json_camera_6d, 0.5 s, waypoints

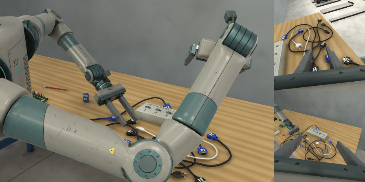R 215 -73 1091, -5 15 99, 97 23 1, 128. L -30 119 1496, 58 74 -33, -73 29 -62, 50. Camera 780, -2 -92 -39
{"right": {"position": [0.215, -0.073, 1.091], "rotation": [0.224, -0.963, 0.153, 0.974, 0.228, 0.012], "gripper": 0.128}, "left": {"position": [-0.030, 0.119, 1.496], "rotation": [0.360, -0.600, -0.714, -0.732, 0.292, -0.615], "gripper": 0.050}}

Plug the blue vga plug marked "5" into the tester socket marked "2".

{"right": {"position": [0.215, -0.073, 1.091], "rotation": [0.223, -0.963, 0.152, 0.974, 0.227, 0.012], "gripper": 0.128}, "left": {"position": [-0.051, 0.152, 1.474], "rotation": [0.316, -0.694, -0.647, -0.708, 0.281, -0.648], "gripper": 0.050}}
